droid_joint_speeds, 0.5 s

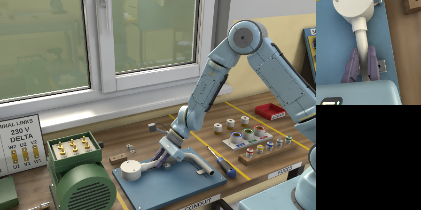R joints -18 43 15 119 90 34 16, 448 354 37, 1 71 -70, 100 -2 0, 18. Torso joints 454. Base. Camera -311 760 651, 80 -43 -42, -47 -88 1

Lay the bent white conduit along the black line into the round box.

[-0.04, 0.02, 0.01, -0.04, 0.03, -0.01, 0.01, 1.00, 0.000, 0.000, 0.000, 0.000]
